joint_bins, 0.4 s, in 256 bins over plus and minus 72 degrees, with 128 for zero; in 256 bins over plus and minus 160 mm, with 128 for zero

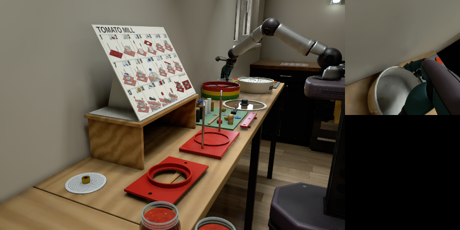R joints 1 62 -35 65 5 27 43, 700 -285 58, 3 -4 -100, 54 -84 5, 96, tips 14 -19 119, 22 110 123, 4 110 124, -12 105 121, -28 102 103. Torso joints 707. Base. Camera 140 1692 395, 43 -86 -29, -89 -45 0

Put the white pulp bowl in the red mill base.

128 128 128 128 128 128 128 255 129 128 128 128 128 128 128 128 128 128 127 128 128 128 128 128 128 128 128
